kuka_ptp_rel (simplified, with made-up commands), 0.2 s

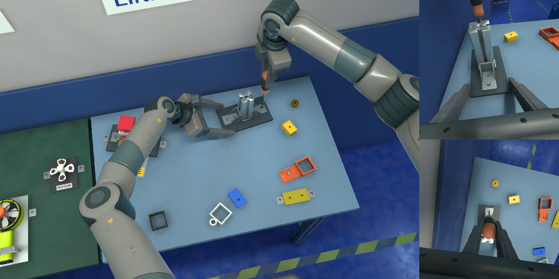R joints 76 9 -64 60 -114 102 132, 750 -64 183, 0 0 -100, -100 -5 0, 27. L joints 62 27 -80 59 -62 51 -74, 735 67 19, 8 -74 -67, -99 -11 0, 94. Torso joints 762. Base. Camera 154 213 1123, 43 -7 -90, -22 -98 -3

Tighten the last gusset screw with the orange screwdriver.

R: PTP_REL {A1 1.07, A2 0.28, A3 -2.26, A4 -0.33, A5 2.16, A6 -1.11, A7 -21.37}
R: GRIP(16.6)
L: GRIP(87.9)
